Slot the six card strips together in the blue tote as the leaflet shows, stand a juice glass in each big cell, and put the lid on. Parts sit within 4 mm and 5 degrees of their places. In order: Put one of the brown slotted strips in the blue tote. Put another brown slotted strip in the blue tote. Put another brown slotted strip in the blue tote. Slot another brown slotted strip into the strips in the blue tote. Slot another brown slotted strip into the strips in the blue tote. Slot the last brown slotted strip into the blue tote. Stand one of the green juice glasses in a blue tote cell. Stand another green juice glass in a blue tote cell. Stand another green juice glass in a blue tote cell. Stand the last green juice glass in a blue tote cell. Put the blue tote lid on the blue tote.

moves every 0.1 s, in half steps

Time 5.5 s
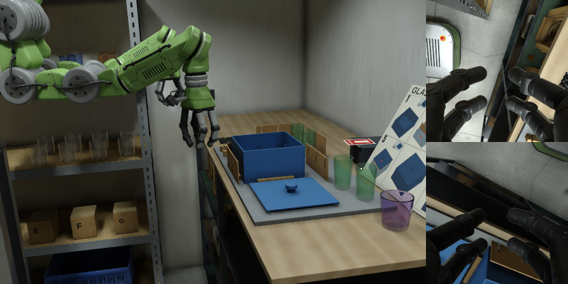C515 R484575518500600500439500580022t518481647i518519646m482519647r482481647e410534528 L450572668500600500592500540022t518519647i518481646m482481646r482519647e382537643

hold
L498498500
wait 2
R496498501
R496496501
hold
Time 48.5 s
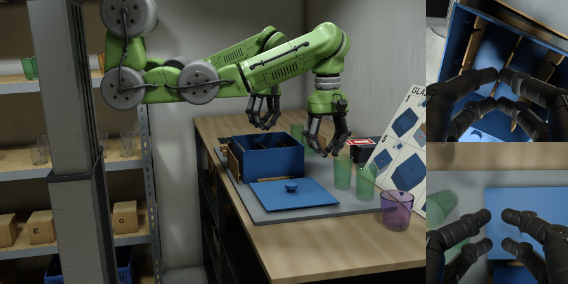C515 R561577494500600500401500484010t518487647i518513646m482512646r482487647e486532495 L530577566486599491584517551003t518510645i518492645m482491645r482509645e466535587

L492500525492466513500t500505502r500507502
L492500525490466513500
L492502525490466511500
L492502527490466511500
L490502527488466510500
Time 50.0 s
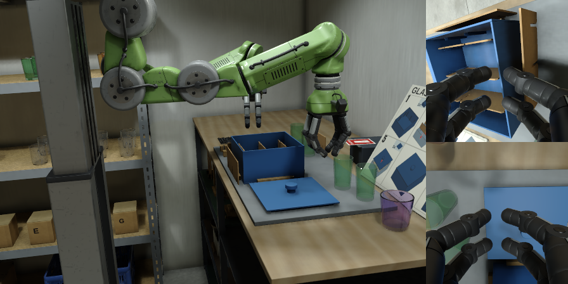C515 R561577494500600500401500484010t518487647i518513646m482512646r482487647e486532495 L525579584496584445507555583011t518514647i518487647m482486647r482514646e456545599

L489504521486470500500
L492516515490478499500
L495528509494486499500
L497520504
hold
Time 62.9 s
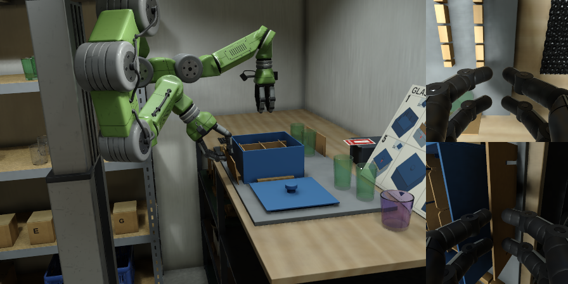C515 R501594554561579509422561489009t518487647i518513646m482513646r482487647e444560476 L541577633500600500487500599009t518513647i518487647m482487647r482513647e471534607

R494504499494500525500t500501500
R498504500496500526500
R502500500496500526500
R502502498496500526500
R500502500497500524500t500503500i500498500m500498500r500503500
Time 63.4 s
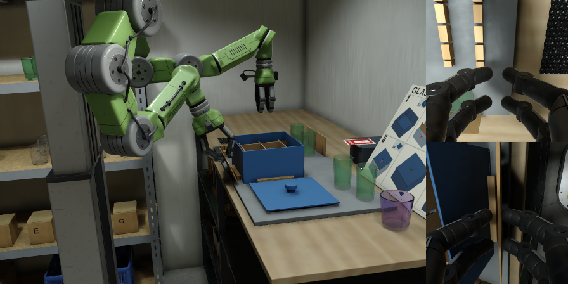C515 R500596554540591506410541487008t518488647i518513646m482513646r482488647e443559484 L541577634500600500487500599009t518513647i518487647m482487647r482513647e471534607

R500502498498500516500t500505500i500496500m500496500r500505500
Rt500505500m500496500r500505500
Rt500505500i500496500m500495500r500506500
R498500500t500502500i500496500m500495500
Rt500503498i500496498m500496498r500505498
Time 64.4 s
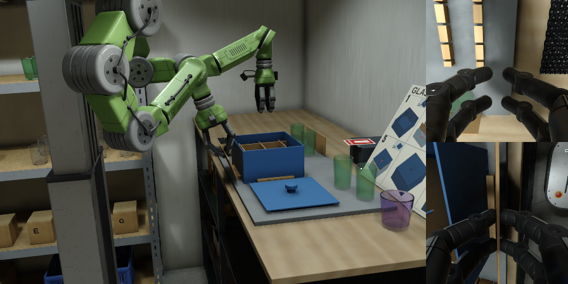C515 R500591554532595505406532487000t518495646i518508646m482508646r482494646e444557487 L541577634500600500487500599009t518513647i518487647m482487647r482513647e471534607

R502422498497500518500
R506424499494504525500
R510430497496510530500
R515434494509516521500
R518440488519520509500
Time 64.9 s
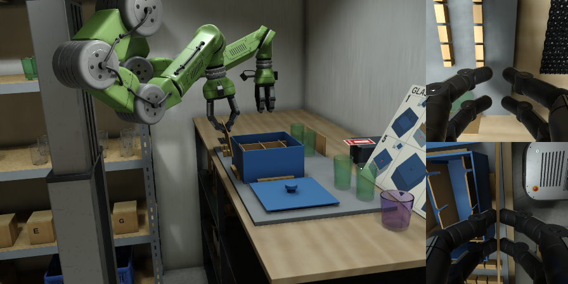C515 R502572553512599504401512493000t518495646i518508646m482508646r482494646e450543497 L541577634500600500487500599009t518513647i518487647m482487647r482513647e471534607

R523452483520524505500
R527466482515530506500
R531480484511534508500
R532492486507536509500
R534500487505536511500
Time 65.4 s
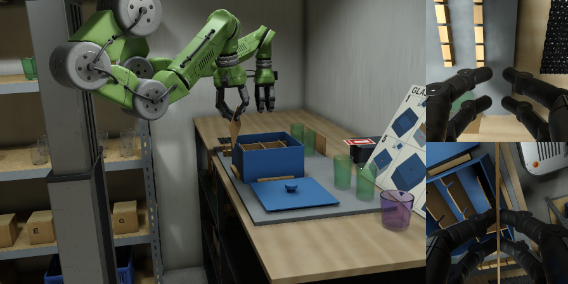C515 R509564550509599514402506519000t518495646i518508646m482508646r482494646e453541498 L541577633500600500487500599009t518513647i518487647m482487647r482513647e471534607

R534502487503536510500
R532502486505536509500
R531502484505534509500
R531502482505534509500
R533500484505536511500
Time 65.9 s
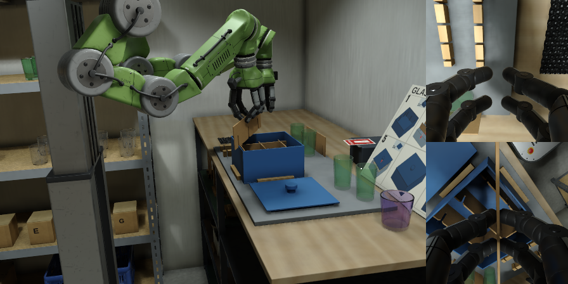C515 R519565546504599517415494553000t518495646i518508646m482508646r482494646e458540501 L541577634500600500487500599009t518513647i518487647m482487647r482513647e471534607

R533502484505536511500
R531500484505536511500
R531502484505536511500
R531502484505536511500
R531504484505536511500
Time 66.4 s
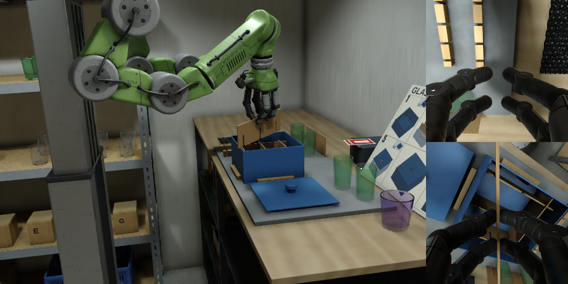C515 R528566542499598520439483578000t518495646i518508646m482508646r482494646e465538502 L541577634500600500487500599009t518513647i518487647m482487647r482513647e471534607

R531506484503534510500
R530508486500532512500
R526510488500530512500
R520508489501524510500
R515506492499518506500
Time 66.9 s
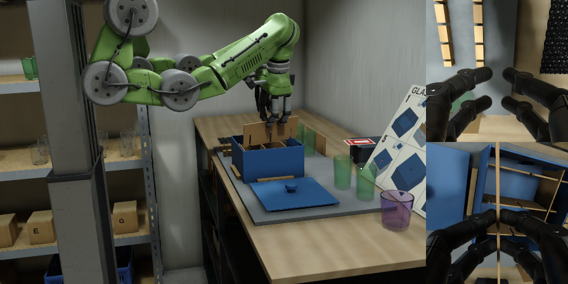C515 R535568539494597522464477590000t518495646i518508646m482508646r482494646e472537503 L541577634500600500487500599009t518513647i518487647m482487647r482513647e471534607

R507502495499510504500
hold
hold
R498498500500500498500
R498498500
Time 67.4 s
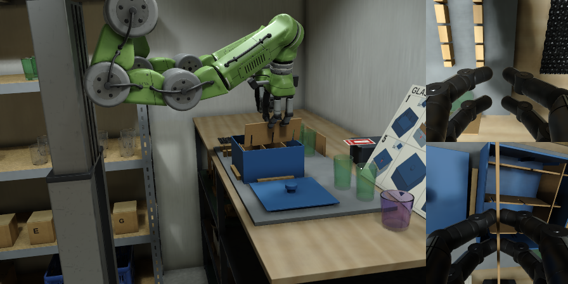C515 R537569538493597522470476593000t518495646i518508646m482508646r482494646e473537503 L541577634500600500487500599009t518513647i518487647m482487647r482513647e471534607

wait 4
R498500500
hold
hold
hold
R495498503494500497500t500510495i500483492m500482491r500516492
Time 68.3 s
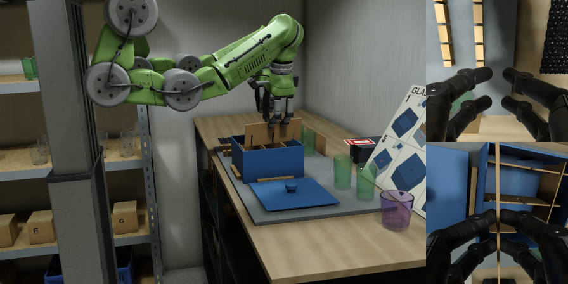C515 R537569539493597522470477593000t518495646i518508646m482508646r482494646e473537503 L541577634500600500487500599009t518513647i518487647m482487647r482513647e471534607

R493498509486498496500t500508497i500486494m500485493r500513494
R492498511482498495500t500507497i500489495m500488494r500511495
R492498511483500493500t500506498i500490496m500489495r500509496
R492500511483500493500t500505497i500492496m500491495r500509496
R492500511485498494500t500505498i500492497m500492496r500508496
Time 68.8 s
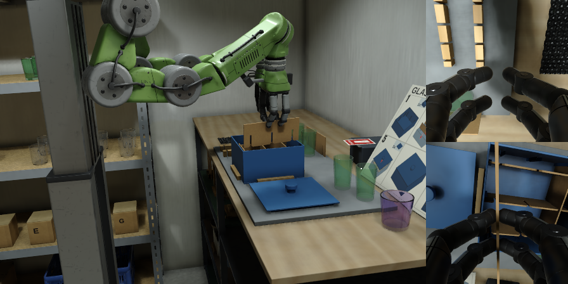C515 R536569542498600507468493595000t518494646i518508646m482508646r482494646e472535506 L541577634500600500487500599009t518513647i518487647m482487647r482513647e471534607

R495504505490498497500i500493497r500507497
R496508501t500504498m500493497
R498514500498504500500i500494497
R498518500496510497500t500504498r500506497
R498522500498518498500
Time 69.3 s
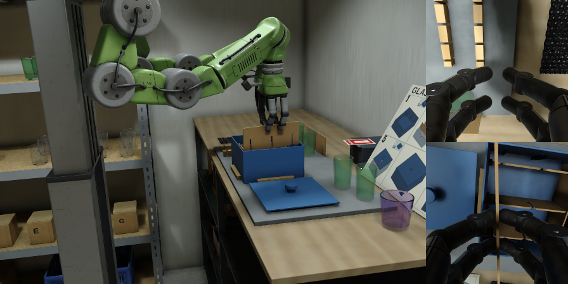C515 R536573542500600502473498596000t518494646i518509646m482508646r482493646e472537507 L541577634500600500487500599009t518513647i518487647m482487647r482513647e471534607

R496524497500524500500i500494498
R496528497500520500500m500494498e498518498
R498532498500510500500r500506498
R498532498498504500500e494510499
R498528500494502499500e494502501
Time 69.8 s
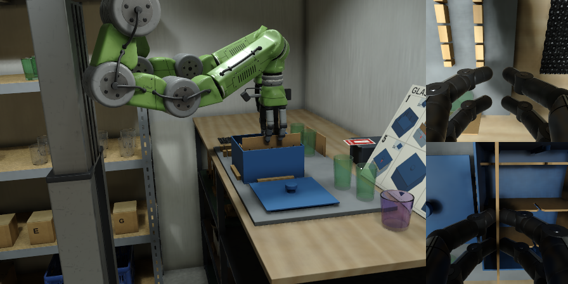C515 R536581542500600501484499599000t518494646i518509646m482508646r482493647e471542507 L541577634500600500487500599009t518513647i518487647m482487647r482513647e471534607

R498526502482500495500
R495526503471500494500
R497524506465500493500
R497522506461500492500
R497524506461500492500
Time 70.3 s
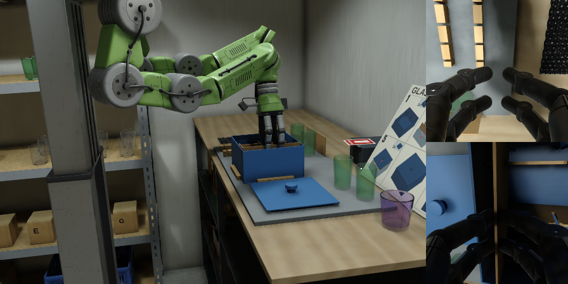C515 R535588543505596471485529594000t518493647i518509646m482508646r482493647e472541513 L541577634500600500487500599009t518513647i518487647m482487647r482513647e471533607

R497526506463500493500
R497526504463500493500
R496526501466500495500
R496524499478500497500
R498520498
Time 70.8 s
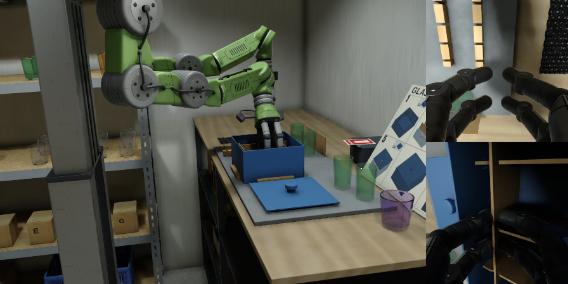C515 R535594543508584446487554583001t518492647i518508646m482508646r482492648e476540522 L541577634500600500487500599009t518513647i518487647m482487647r482513647e471533607

Ri500496499m500495498r500508496
hold
hold
hold
R499504496t500505498i500497499m500497499r500507497 L507500493500508500500t500502500i500498500m500498500r500502500
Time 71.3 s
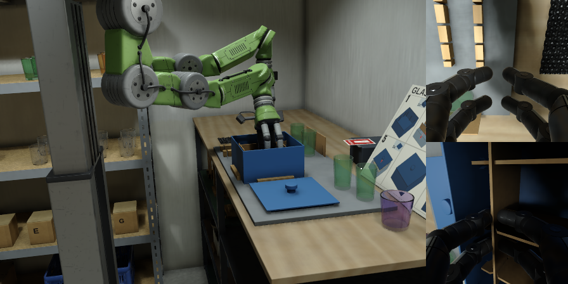C515 R535595544508584447487554583001t518491647i518508646m482508646r482491647e476541522 L541577634500600500488500599010t518513647i518487647m482487647r482513647e471533607

Rt500502499i500499500m500499500r500502499 L516500486500518500500t500501500i500499500m500499500r500501500
Rt500499500i500501500m500501500r500499500 L525498481500526498500
Rt500499500i500502500m500502500r500499500 L529498478500532498500
Rt500498499i500503500m500503500r500499499 L531500478500536500500
Rt500498500i500503501m500503501r500498500 L530500476500536500500
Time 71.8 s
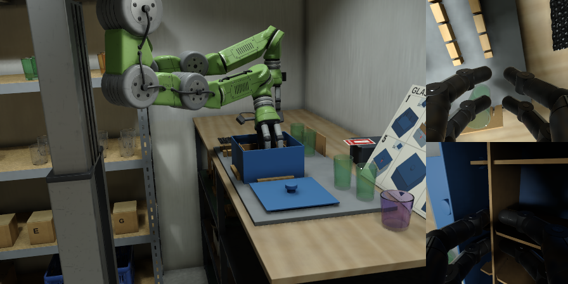C515 R535595543508584446487554583005t518489647i518510645m482510645r482490647e476541522 L549578629500600499516501599012t518514647i518486647m482486647r482514647e476532606

R496498497t500497500i500504501m500504501r500496500 L529498478500536498500
R496492497m500503500r500495500 L529498478502536498500
R499484496i500501500m500501500 L530498476500536498500
R499478496502500500500i500499500m500499500r500495501 L530500476500536498500
R498474498510500501500r500495502 L531498478500536498500
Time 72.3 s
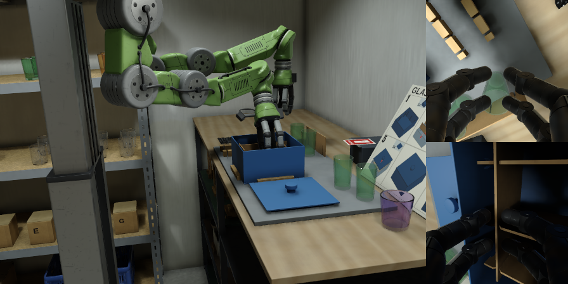C515 R535592543508585447487553584010t518487647i518512646m482512646r482486647e475539522 L558578623500600500548500588012t518514647i518486647m482486647r482514647e483529605

R498472500518500503500 L531498478500536500500
R498470502526500504500r500499500 L530500476500536500500
R496468499529500506500i500501500m500501500r500502499 L530500476500534498500
R496466499533500507500t500500499 L529498478500534498500
R498464500536500505500r500502499 L529498478500536498500
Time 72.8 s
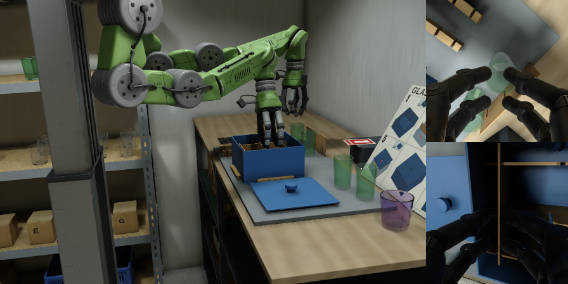C515 R535585544505595468485532594010t518487647i518512646m482512646r482485647e473538515 L566578618499600500571501570012t518514647i518486647m482486647r482514647e490526604

R498464500536500505500 L531498478500536498500
R501466496535500507500 L531500478500536498500
R512470475531500507500 L531498480500536498500
R525478449525500506500 L529500480500536498500
R537488424m500501500 L531498478500536498500e529492492
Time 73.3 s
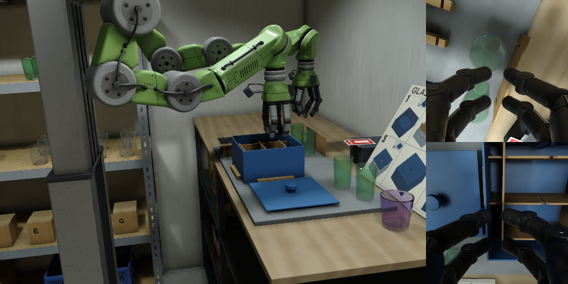C515 R539577538500600500484500599010t518487646i518513646m482512646r482486647e472539508 L575579612500600500592500539012t518514647i518486647m482486647r482514647e498521602

R543496409504500501500 L532500476500536498500
R546500406e518486476 L529502480500534498500e531498494
R548500404 L525508483500530498500e527500494
R546500404 L514524488500520498500
R546500406 L505534495
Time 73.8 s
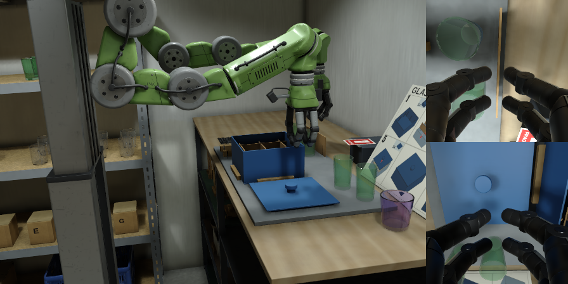C515 R552577513500600501484499599010t518487646i518513646m482513646r482486647e477536501 L582583608500600500599500514012t518514647i518486647m482486647r482514647e505521600

R546500408 L498524500
R542500415
R532498432
R521498452 L496498499500500500500
R510500475
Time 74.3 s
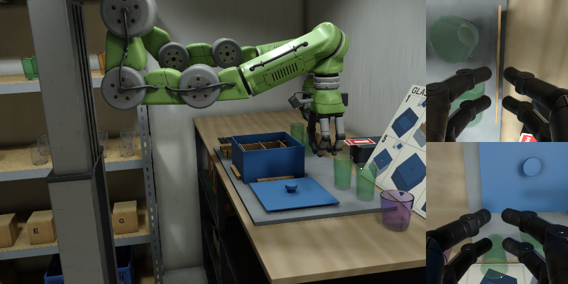C515 R561577495500600501484499599010t518487646i518513646m482513646r482486647e486534495 L582585608500600500599500514012t518514647i518486647m482486647r482514647e505523600

hold
R498498500
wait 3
R498498502
hold
R498498502
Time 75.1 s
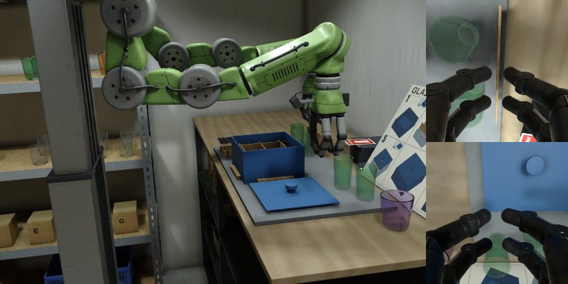C515 R561577494500600500484500599010t518487646i518513646m482513646r482486647e486534495 L582585608500600500599500514012t518514647i518486647m482486647r482514647e505523600

hold
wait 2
L500516500
L502532500
L502538500
L500534500t500497500i500503500m500503500r500497500
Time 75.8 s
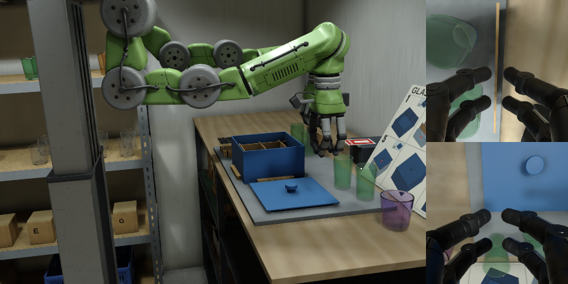C515 R561577494500600500484500599010t518487646i518513646m482513646r482486647e486534495 L583590608500600500599500514012t518514647i518486647m482486647r482514647e506524600

L496526499t500495500i500505500m500505500r500495500
L494516499t500495500i500505500m500505500r500495500
L494508499t500495500i500505500m500506500r500495500
L494504499t500495500i500505500m500506500r500495500
Lt500499499i500502499m500502499r500499499
